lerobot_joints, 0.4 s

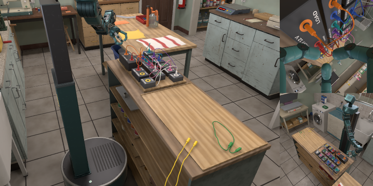R joints -62 49 56 -9 -112 113, 406 362 1064, 43 -65 -63, 40 -49 78, 24, tips 0 -21 137, 18 10 136, -18 10 136. Torso joints 799. Base. Camera -177 -1295 1717, 34 77 -54, 92 -40 1
{"j1.pos": -61.9, "j2.pos": 48.6, "j3.pos": 55.6, "j4.pos": -9.1, "j5.pos": -111.5, "j6.pos": 112.7, "grip.pos": 16, "thumb_x.pos": 0.0, "thumb_y.pos": -20.6, "thumb_z.pos": 136.7, "index_x.pos": 17.8, "index_y.pos": 10.3, "index_z.pos": 136.2, "middle_x.pos": -17.6, "middle_y.pos": 10.1, "middle_z.pos": 136.5, "t1.pos": 799.0, "forward.pos": 0.0, "left.pos": 0.0, "turn_left.pos": 0.0}

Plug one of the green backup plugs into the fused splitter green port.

{"j1.pos": -62.0, "j2.pos": 49.0, "j3.pos": 55.0, "j4.pos": -9.2, "j5.pos": -111.7, "j6.pos": 113.0, "grip.pos": 16, "thumb_x.pos": 0.0, "thumb_y.pos": -21.4, "thumb_z.pos": 137.1, "index_x.pos": 18.0, "index_y.pos": 10.7, "index_z.pos": 136.4, "middle_x.pos": -17.7, "middle_y.pos": 10.5, "middle_z.pos": 136.6, "t1.pos": 799.0, "forward.pos": 0.0, "left.pos": 0.0, "turn_left.pos": 0.0}
